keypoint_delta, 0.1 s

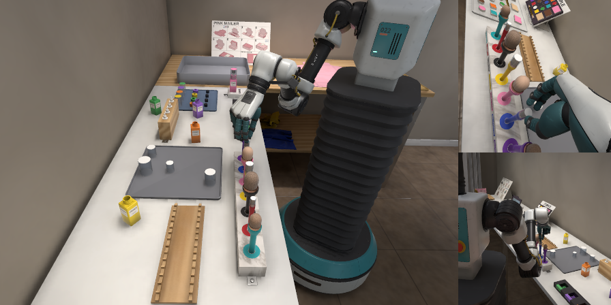R 71 447 737, 1 100 0, -60 0 -80, 16, tips 15 32 124, 25 63 126, 6 63 125, -10 41 61, -21 40 55. Base. Camera 620, 2 57 82, 100 -3 0

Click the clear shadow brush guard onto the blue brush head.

R491488500511501517487501484t500489501i499510500m499510501r500499504l500500502 B500500500
